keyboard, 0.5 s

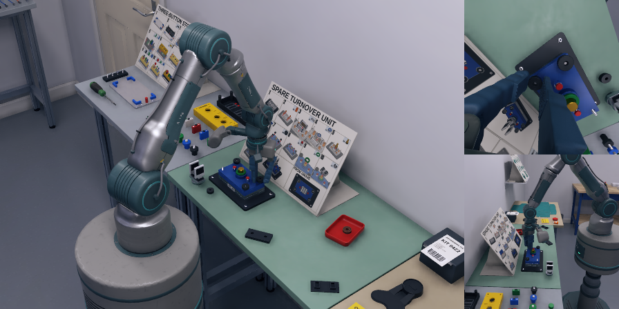R 52 1291 1667, -1 100 -1, -96 -1 29, 23. Base. Camera 2218, -1 58 81, 100 2 0

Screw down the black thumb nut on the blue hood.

> d10 w6 e62 x23
